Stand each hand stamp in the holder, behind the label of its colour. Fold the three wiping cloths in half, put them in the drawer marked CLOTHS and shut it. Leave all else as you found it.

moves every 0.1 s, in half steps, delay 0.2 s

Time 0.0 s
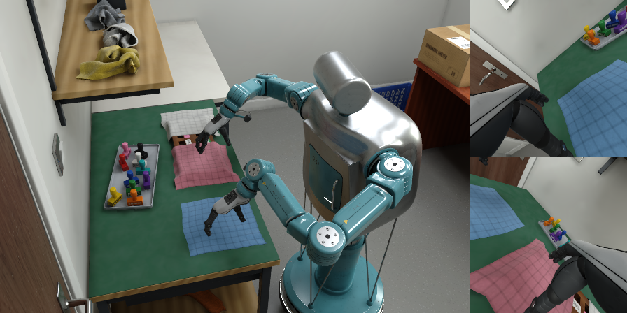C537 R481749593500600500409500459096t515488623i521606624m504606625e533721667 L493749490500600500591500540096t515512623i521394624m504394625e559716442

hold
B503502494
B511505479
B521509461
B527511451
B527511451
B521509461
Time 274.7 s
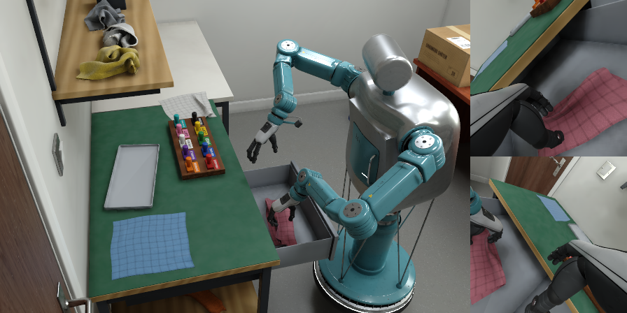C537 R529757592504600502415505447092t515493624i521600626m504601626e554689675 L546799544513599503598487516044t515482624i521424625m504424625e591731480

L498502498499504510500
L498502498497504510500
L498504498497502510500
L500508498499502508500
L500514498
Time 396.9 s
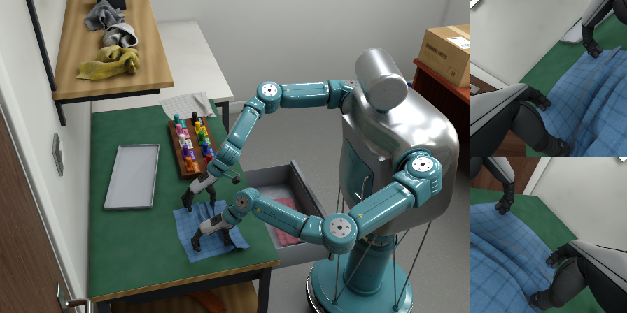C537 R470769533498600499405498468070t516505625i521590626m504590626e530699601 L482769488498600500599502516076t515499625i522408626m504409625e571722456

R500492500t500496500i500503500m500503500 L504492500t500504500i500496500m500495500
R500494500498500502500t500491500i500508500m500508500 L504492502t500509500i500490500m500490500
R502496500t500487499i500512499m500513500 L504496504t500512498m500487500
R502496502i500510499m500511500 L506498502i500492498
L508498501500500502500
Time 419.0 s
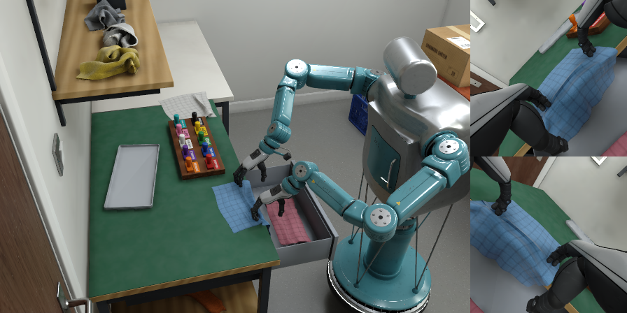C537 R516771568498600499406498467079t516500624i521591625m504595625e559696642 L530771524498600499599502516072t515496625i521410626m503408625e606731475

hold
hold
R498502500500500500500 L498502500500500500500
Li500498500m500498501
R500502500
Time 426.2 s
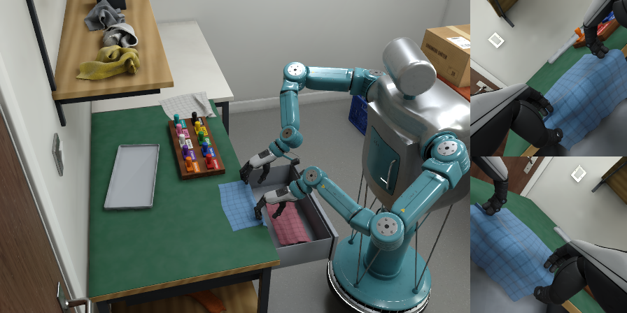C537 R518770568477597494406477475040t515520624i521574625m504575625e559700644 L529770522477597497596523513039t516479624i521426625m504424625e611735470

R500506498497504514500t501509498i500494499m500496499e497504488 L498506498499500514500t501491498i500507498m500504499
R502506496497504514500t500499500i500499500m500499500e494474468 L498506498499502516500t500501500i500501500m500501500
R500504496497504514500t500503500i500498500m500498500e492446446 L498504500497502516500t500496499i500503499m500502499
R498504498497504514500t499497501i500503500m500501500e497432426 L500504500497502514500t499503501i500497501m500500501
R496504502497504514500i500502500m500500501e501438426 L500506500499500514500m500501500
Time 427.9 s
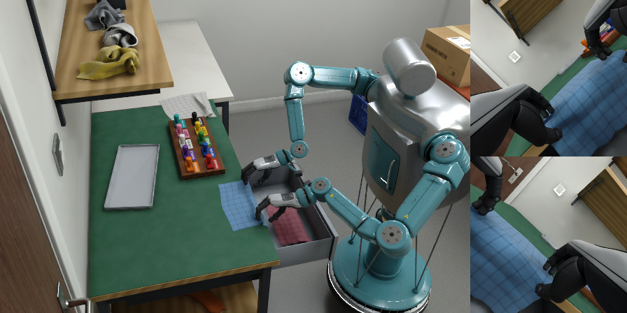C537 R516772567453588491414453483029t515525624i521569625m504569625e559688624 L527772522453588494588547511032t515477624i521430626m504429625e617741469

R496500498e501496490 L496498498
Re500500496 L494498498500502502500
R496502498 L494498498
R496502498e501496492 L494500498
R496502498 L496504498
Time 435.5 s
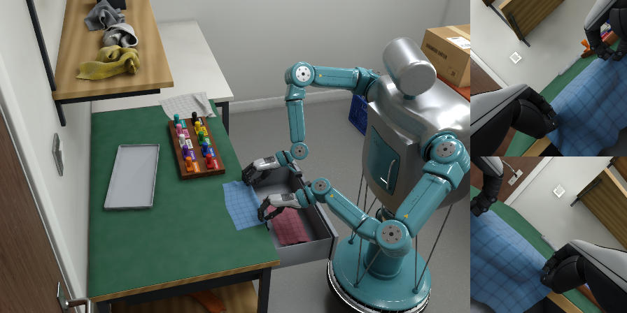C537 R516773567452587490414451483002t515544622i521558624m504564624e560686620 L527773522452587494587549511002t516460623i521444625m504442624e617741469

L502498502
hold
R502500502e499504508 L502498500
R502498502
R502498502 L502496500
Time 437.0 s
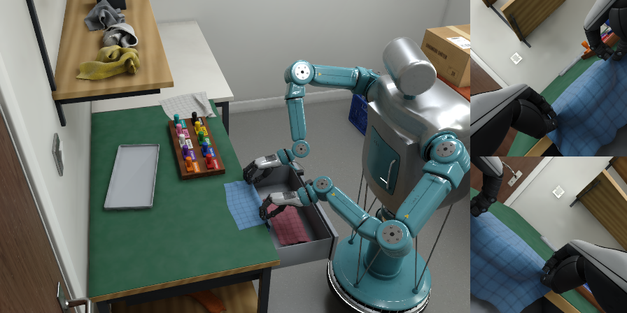C537 R517771567452587490414451483002t515544622i521558624m504564624e559686623 L528771522452587494587549511001t516459623i521445624m504442624e617741468

hold
hold
hold
hold
hold
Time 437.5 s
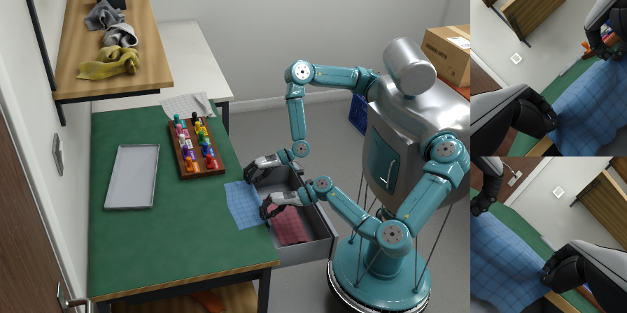C537 R517771567452587490414451483002t515544622i521558624m504564624e559686623 L528771522452587494587549511001t516459623i521445624m504442624e617740468

R500498500
R500496500500500498500e499502508 L502498500500500498500
R502494500502500498500e499500512 L502494500
R502492500502500496500e499500516 L500490502502500496500
R502486500502498496500e500498522 L502488502502500496500
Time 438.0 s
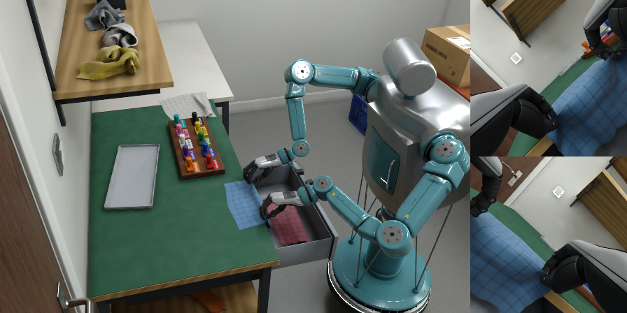C537 R517771567453588490414452483002t515544622i521558624m504564624e559686623 L528771522452588494587548511001t516459623i521445624m504442624e617741468

R502486502502498494500e500496524 L504486502502500494500
R500482502501498492500e502490524 L504484500501500492500
R502478502503498490500e504484524 L502478500501500490500
R504474500503496488500e506478524 L502474500501498488500
R504476500503496486500e506480524 L504474502501498486500
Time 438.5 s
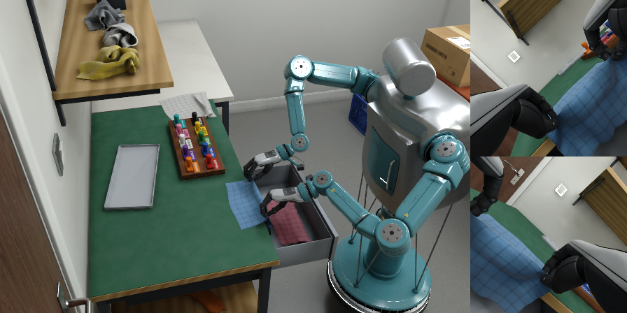C537 R518767567458590491412457481002t515544622i521558624m504564624e559685629 L529767522457590495590543511001t516459623i521445624m504442624e616738468

R504476502503498486500e506480526 L504476502501498486500
R504480502501498488500e505484520 L504482502501500488500
R502484500501498492500e503492518 L502484502501500490500
R502492500e501502512
R500498500e499508510 L500496500
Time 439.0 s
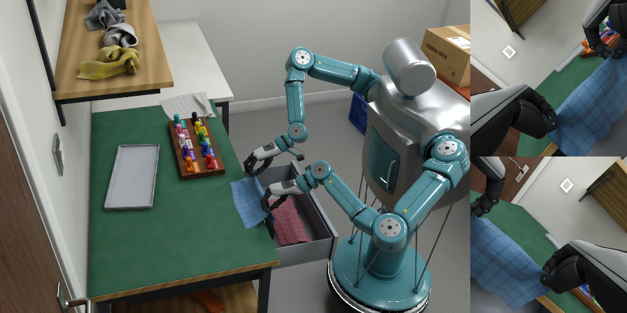C537 R519761568469595492408468478002t515544622i521558624m504564624e561679635 L531761523468595496594532513001t516459623i521445624m504442624e612733468

R500500500500500498500e499508508
hold
hold
hold
hold
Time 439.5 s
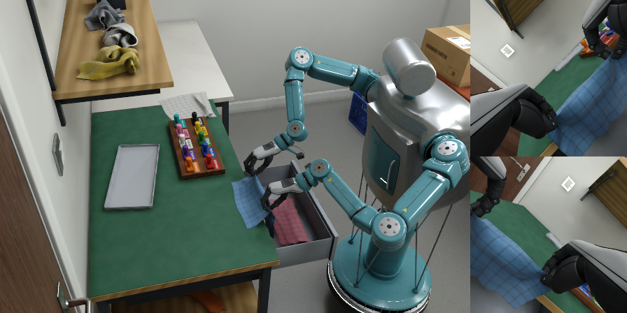C537 R519760568471595493407470477002t515544622i521558624m504564624e561681637 L531760523470595496594531513001t516459623i521445624m504442624e611732468

hold
hold
hold
hold
R502498500e499510510 L502498500500500498500
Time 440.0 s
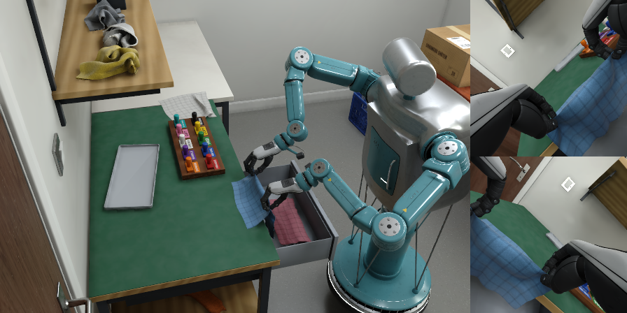C537 R519760568471595493407470477002t515544622i521558624m504564624e561681637 L531760523469595496594531513001t516459623i521445624m504442624e611732468

R506494502502498496500e499512520 L506494502502498496500
R510490505501496492500 L510490505501498492500
R519486507503494488500 L517484509501498488500
R523478508505494486500 L521478509503498484500
R527476510505494484500 L525478510503496482500
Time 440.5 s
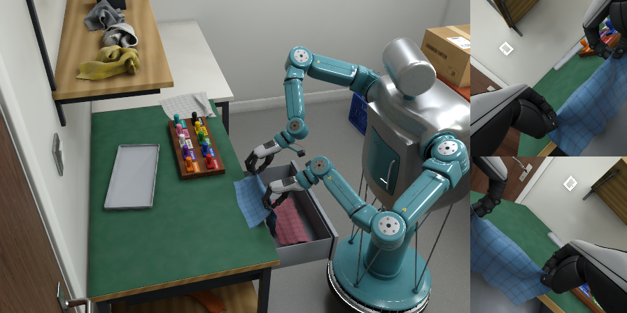C537 R521759568474596493407474475002t515544622i521558624m504564624e561682640 L533759523474596496595527514001t516459623i521445624m504442624e610732468

R527480512505494482500 L527480510503496480500
R529486512505496480500e508486524 L531484512503498480500
R535492511507496479500e504500522 L533490514505498480500
R537498513507498481500e503500520 L537500513505498480500
R539506515507500481500 L539506515503500480500
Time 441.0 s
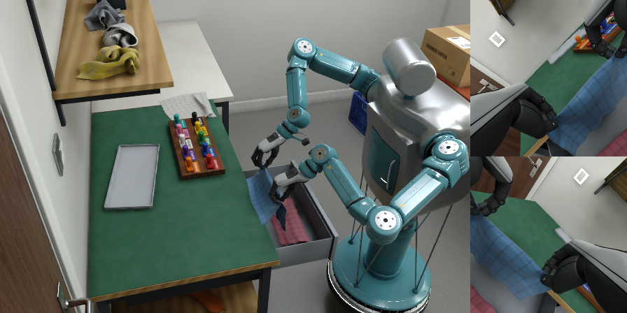C537 R529754571491600497405490470002t515544622i521558624m504564624e564675645 L540754526490600498598510517001t516459623i521445624m504442624e607728470

R541508515507500481500 L541506515503500482500
R541510515507500481500 L541510515503500482500
R539510513505500484500 L539512515503500482500
R537514513505500484500 L537514513503500482500
R533518512505500486500 L533518512503500484500
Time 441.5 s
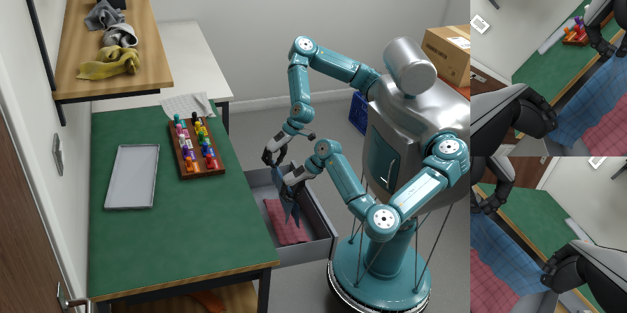C537 R541756576507600503405508469002t515544622i521558624m504564624e565675649 L552756530508600502598492518001t516459623i521445624m504442624e606728472

R529524512505500486500 L529522512503500486500e498506500
R527526510503500488500 L527526512503500488500e498498496
R525528510503500488500 L525528510501500488500e500494494
R523526508503500488500 L523526508501500488500e502498498
R523526508503500490500 L521524509501500490500e504506500
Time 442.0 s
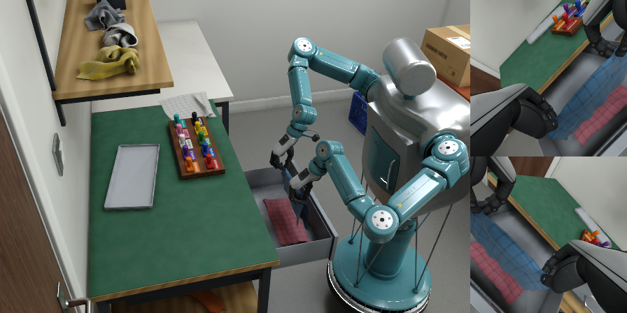C537 R549761579519598506407520469002t515544622i521558624m504564624e564677650 L560761534521598504596479517001t516459623i521445624m504442624e606730473

R519520507503500492500 L519520507503500492500
R512514505504500494500 L512514505502500494500
R506508502 L506508502
R502504502 L504504502500500498500
hold
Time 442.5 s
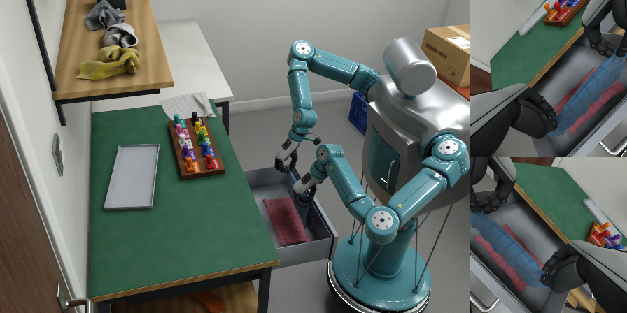C537 R554767581527596509409529470002t515544622i521558624m504564624e563679649 L565766536528596505594471517001t516459623i521445624m504442624e607731473

R500500500 L500500500
hold
hold
hold
hold
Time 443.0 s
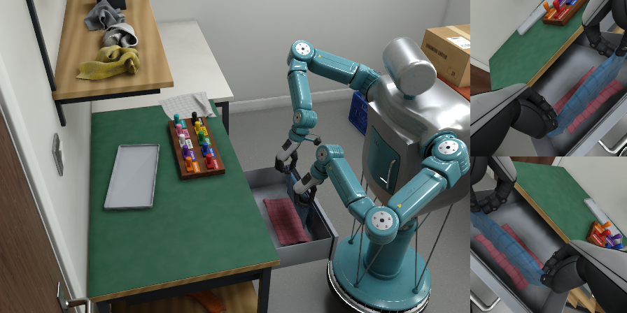C537 R554767581527596509409529470002t515544622i521558624m504564624e563679649 L566767536529596505594471517001t516459623i521445624m504442624e607731473

hold
hold
hold
hold
hold
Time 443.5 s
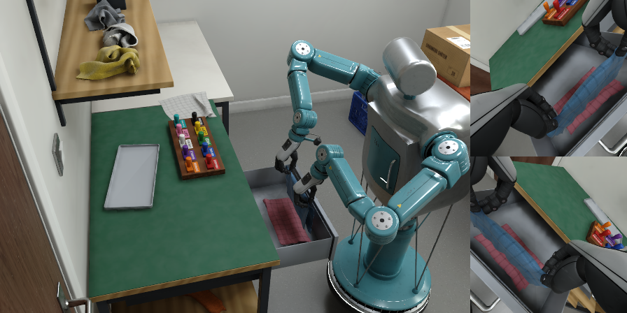C537 R554767581527596509409529470002t515544622i521558624m504564624e563679649 L566767536529596505594471517001t516459623i521445624m504442624e607731473

hold
hold
R502502500 L500502500
R502506502500500498500 L502508502500500498500
R504512502502500494500 L504514504502500496500
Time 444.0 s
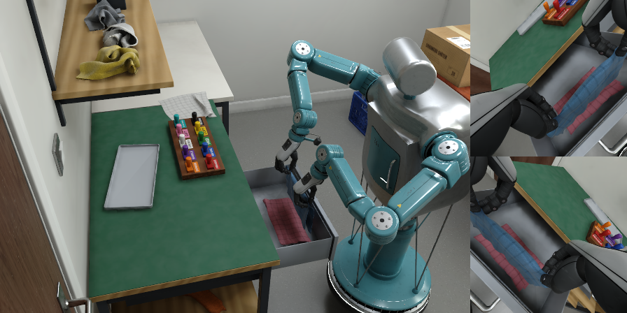C537 R554767581527596509409529470002t515544622i521558624m504564624e563679649 L566767536529596505594471517001t516459623i521445624m504442624e607731473

R506520504501500492500 L506520504501500492500
R508526503501500492500 L508524503501500492500
R506528504501500492500e495510492 L506528506501502492500
R504528504503500492500 L504530504501502492500
R500530502503500492500 L500530500501500492500
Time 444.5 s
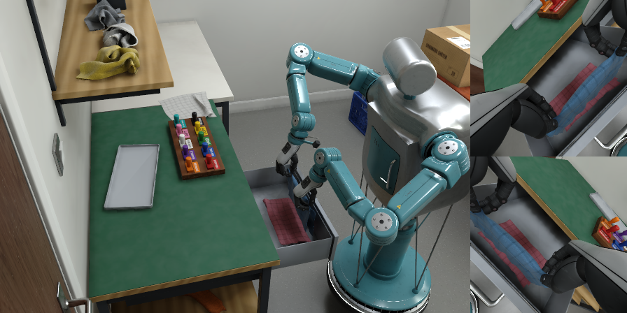C537 R556771581532594510411534471002t515544622i521558624m504564624e563682649 L567771536534594506592466516001t516459623i521445624m504442624e607733474

R496530498e494530496 L496528498
R492528497500500496500e494540504 L492528499500500496500
R490526499500500496500e494534500 L490528499500500496500
R488528499e496524496 L488528497502500496500
R486526497502500498500 L488526495
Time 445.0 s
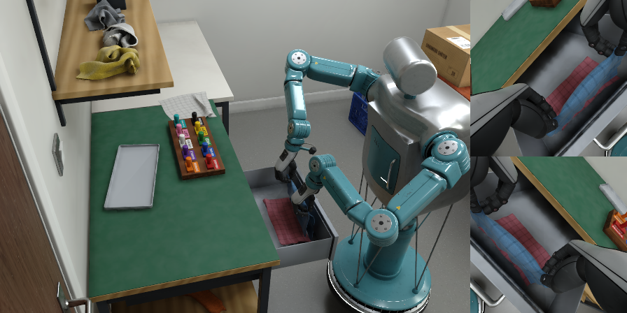C537 R556779581538592512413540471002t515544622i521558624m504564624e561688647 L567779537539592506590460516001t516459623i521445624m504442624e608736475

R486524495 L486524497
R486528495500500498500 L486528497500500498500
R484526495 L484526497
R484524497 L484524497
R486524497 L484524495
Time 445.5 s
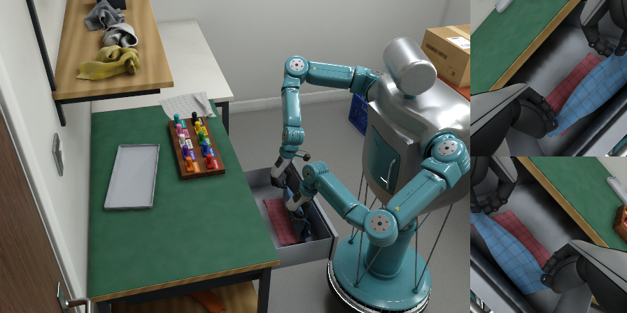C537 R552786581540591513414542471002t515544622i521558624m504564624e560693645 L563786536541591507589458516001t516459623i521445624m504442624e609738477

R484524495 L484524495
R482524495 L484524495
R484524495 L484524495
R482522495 L482522495
R482522495 L482522495
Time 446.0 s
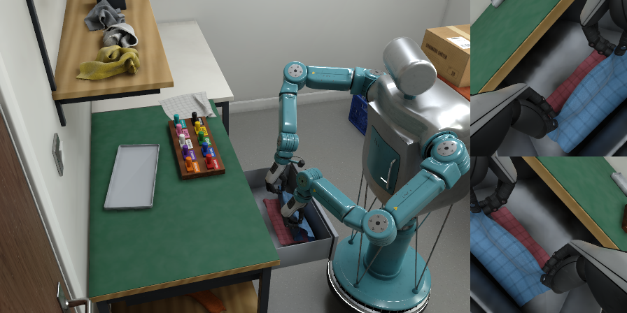C537 R547793579540591513414542471002t515544622i521558624m504564624e559698642 L559793535541591507589458516001t516459623i521445624m504442624e609739479

R480522495500500502500 L482522495500500502500
R482522495 L482522495
R480520495 L480520495500500504500
R480518495498502504500 L480518495
R480516495 L480516495498500504500
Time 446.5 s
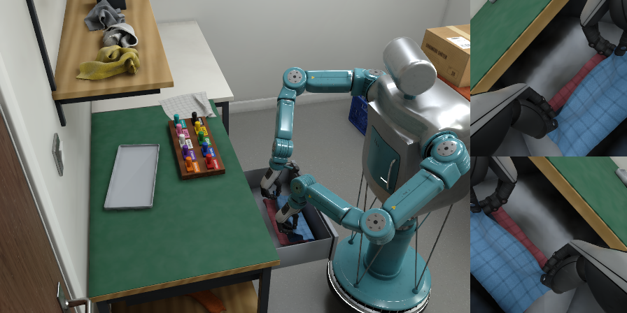C537 R542798578539591513414541471002t515544622i521558624m504564624e559702639 L554798533541591507590459516001t516459623i521445624m504442624e608741481

R480514495498500504500 L480514495
R480512495 L480514495498500504500
R482512495500500504500 L482512495
R486510495 L486508497500500502500
R490506497498500502500 L488506497500500502500
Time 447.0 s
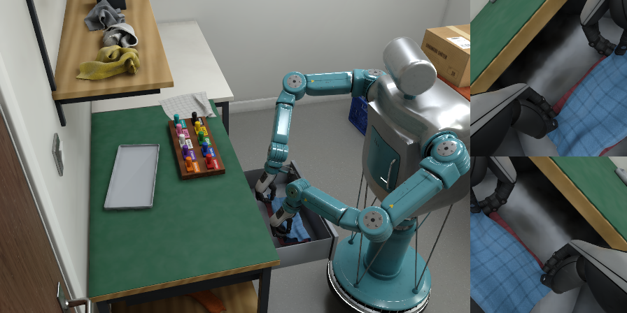C537 R537802577537592512412539472002t515544622i521558624m504564624e559706636 L548803532538592506591462516001t516459623i521445624m504442624e607741484

R494504498
R496502500
L500500500
hold
hold
Rt501501500i500499500 Lt500497499i500502499m500499500
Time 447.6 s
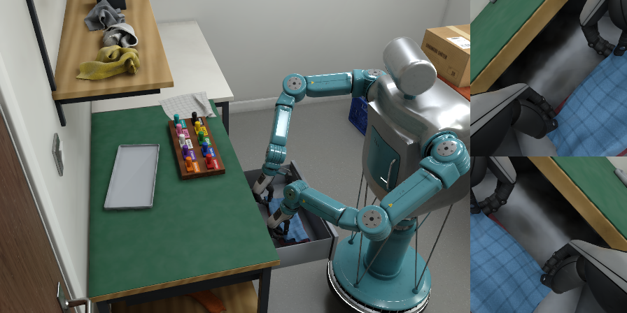C537 R535804576536593511412537471002t515544622i521558624m504564624e559707635 L546804532537593506591462516001t516459623i521445624m504442624e606741485

Rt500491502i500506501m500505501 Lt500507501i500494501m500493501
Rt500479502i500514501m500509501 Lt500517501i500484501m500486501
Rt499476502i500516501m500510501 Lt500521502i500481501m500486501
Lm500490500
Rt500492500
Ri500501500
hold
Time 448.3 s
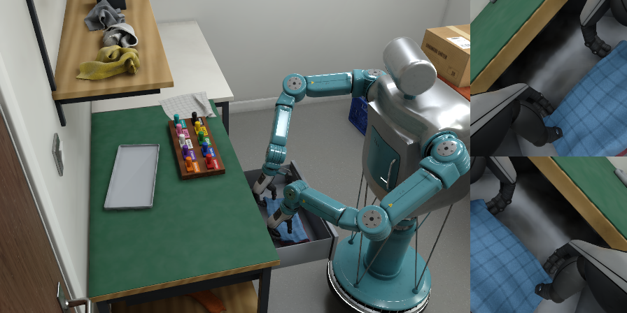C537 R535804576536593511412537471037t515522625i521573625m504574625e559707635 L546804532537593506591462516036t516478625i521427625m504427625e606741485

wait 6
L498500498
hold
R498500500
hold
hold
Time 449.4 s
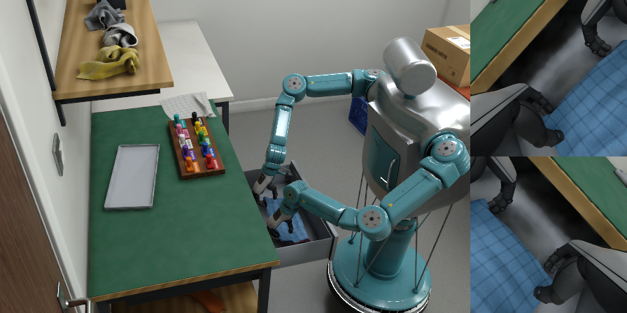C537 R535804576536593511412537471040t515520624i521574625m504574625e559707635 L546804531537593506591462516041t515481625i521425625m504426625e606741485

R500500500502500500500
hold
hold
L498500500
R498498500
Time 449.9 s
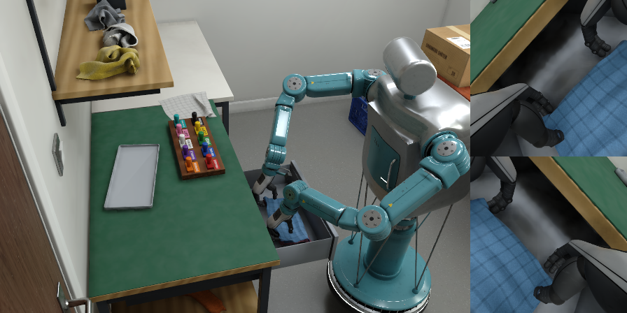C537 R535804576536593512412538472040t515520624i521574625m504574625e559707634 L546804531537593506591462516041t515481625i521425625m504426625e606741485

R500494500500498502500t500494500i500505500m500505500 L500494500500498502500t500505499i500495500m500495500
R500488500498498504500t500492500i500508500m500508500 L502488500500498504500t500508499i500492500m500492500
R502478500498500506500 L502478500498500506500t500507500e499492484
R504466502499502508500t500496500 L504468500499500508500e499488480
R506456502497500508500 L504458502499500510500
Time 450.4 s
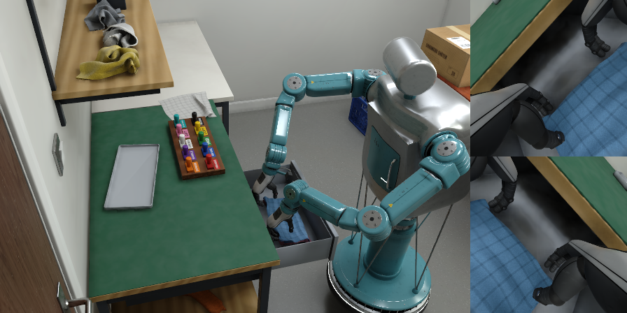C537 R535803576534593512412536471048t515515624i521579625m504579625e559706635 L546803531536593507592464517049t515485624i521421625m504421625e607741484

R506450502495500510500 L504448500499500512500
R506446500495500514500t500495500i500504500m500504500e501460518 L506444502497500512500t500504500i500496500m500496500
R504440502495500516500t500490500i500510500m500510500 L506440502497500514500t500510500i500490500m500490500
R504438502495500516500 L506438502497500516500
R506436502495500516500t500494500 L504436502497500518500
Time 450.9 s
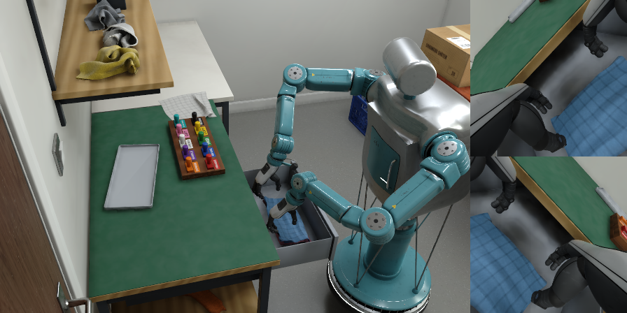C537 R535791577525596508408526470057t515511624i521583625m504583625e559698641 L546791531526596505595473517058t515489625i521417625m504417625e607738479

R506444502495500514500 L504444502497500516500
R502456500497500510500 L502456500497500512500
R500472500498500506500 L502472500499500508500e497484492
R500486500500500504500 L500486500
hold
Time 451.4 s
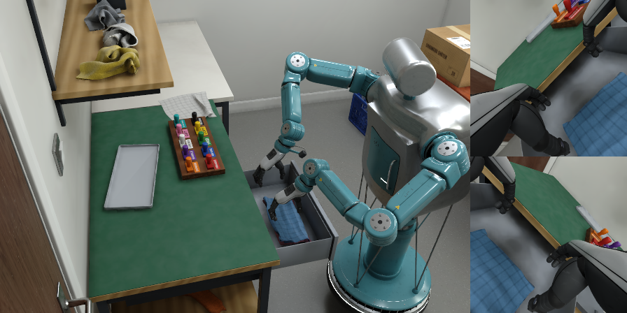C537 R536776577512599504406512469076t515501624i521592625m504592625e561690647 L547776532512599502598488518076t515499625i521408625m504408625e607735475

L500500500
hold
hold
R500498500t500503500i500496500m500497500 Lt500498500i500503500m500503500
R500496500t500505500i500494500m500495500 L500496500t500496500i500506500m500505500
R500488498498498502500i500494500m500495500 L500486496498500502500m500505500
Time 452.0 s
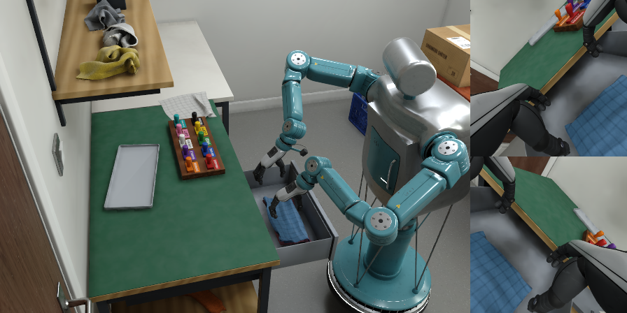C537 R536774577510599504405511469076t515501624i521592625m504592625e561689647 L547774532510599502598490518076t515499625i521408625m504408625e607733474

R498476496t500505500m500496500 L498476494t500496500i500504500m500504500
R495462490498496502500t500509500i500494500m500497500 L497462490498498504500t500496500
R491454487498494504500t500501500i500497500 L497454484i500503500
R486452479496492506500t500504500i500495500m500493500 L494454478498496504500t501484499i499512499m500506499
R482456473496492504500t500504500i500495500m500489500 L490456473498494506500t500497500i500505500m500505500
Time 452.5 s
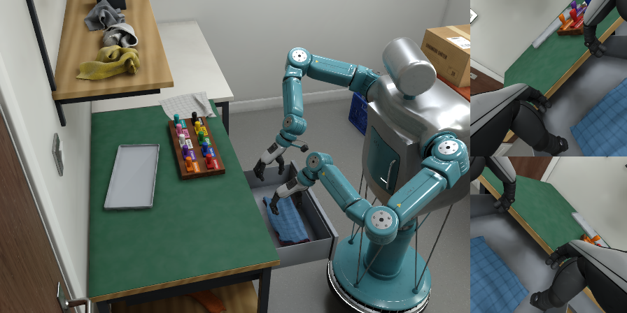C537 R535768575508600503406508467059t515510624i521583625m504586625e561686648 L547768530508600501598492519064t515493625i521414625m504414625e606731473

R478464468498492504500t500509500i500495500m500495500 L486462469498492506500t500495500i500505500m500509500
R475468464498490506500t500504500i500495500m500495500 L483468463498492506500t499497500i500503501m500504501
R475472462498490506500t500504500i500496500m500497500 L483472463498492506500t499497500i500504500m500505500
R475474464496490506500t500504500m500498500 L485474465498492506500t500496500m500503500
R480480471496492504500t501518496i500489498m500494498 L488480473500492504500t501490499i500507499m500504500
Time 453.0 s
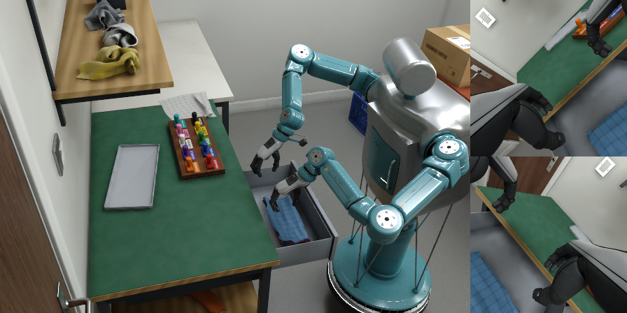C537 R530758567503600501409503459045t515516625i521576625m504577625e562682645 L543758522503600500597497524046t515484625i521424626m504422625e607726469

R487486481498494502500t500502500i500499500m500499500 L493486480500494502500t502476495i500516497m500508498
R493492488 L495492490t500497500i500502500m500501500
Ri500505501m500502501 L498496496t499507501i500494501
Lm500496501
R500500500t500498500
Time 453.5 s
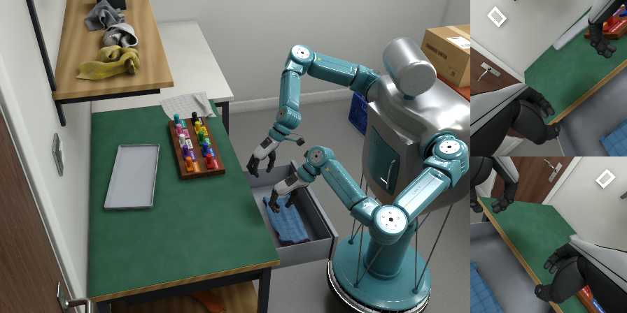C537 R526754561501600500411500454037t515522624i521573625m504573625e561680641 L541754516500600500596500529025t516470623i521433624m504428624e608724467

hold
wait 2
B501497500
B501492500
R498500502 B501485500
Re502492498 B502479500
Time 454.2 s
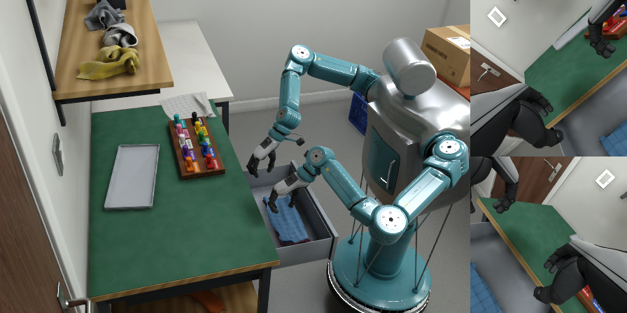C537 R526754562500600500411500454040t515519624i521574625m504574625e561680641 L541754516500600500596500529039t515480624i521426625m504425625e607724467

B502473500
B503468500
B503463500
B503457500
L500500500 B504452500
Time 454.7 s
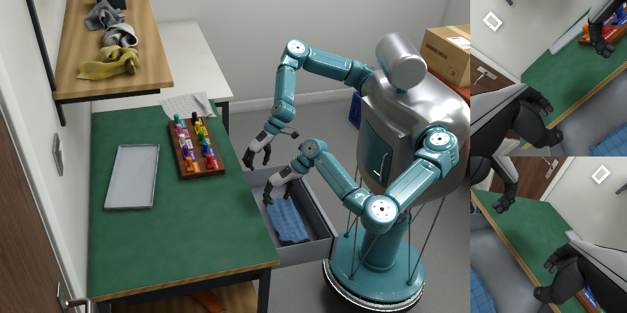C537 R521754573500600500411500454040t515519624i521574625m504574625e557679652 L537754528500600500596500529039t515480624i521426625m504425625e604724479

B504448500
B505445500
B505441500
B505437500
B505434500
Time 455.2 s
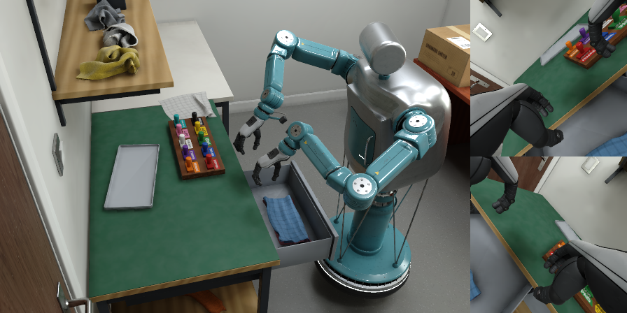C537 R513754599500600500411500454040t515519624i521574625m504574625e549679678 L528754554500600500596500529039t515480624i521426625m504425625e595724504

B506432500
B506431500
B506430500
B506428500
B506428500
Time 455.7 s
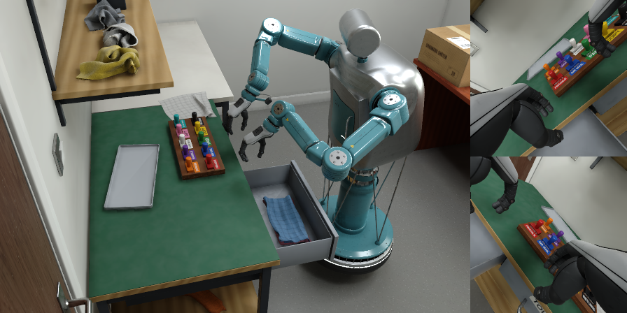C537 R501754634500600500411500454040t515519624i521574625m504574625e537679713 L516754589500600500596500529039t515480624i521426625m504425625e583724539

B506428500
B506429500
B506430500
B505432500
B505434500
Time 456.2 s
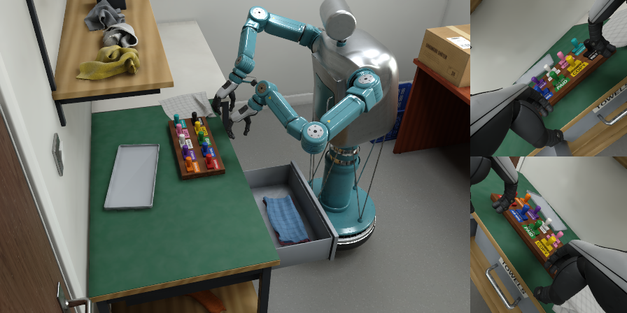C537 R488754672500600500411500454040t515519624i521574625m504574625e524679751 L503754627500600500596500529039t515480624i521426625m504425625e570724577

B505437500
B505440500
B505443500
B505447500
B504452500
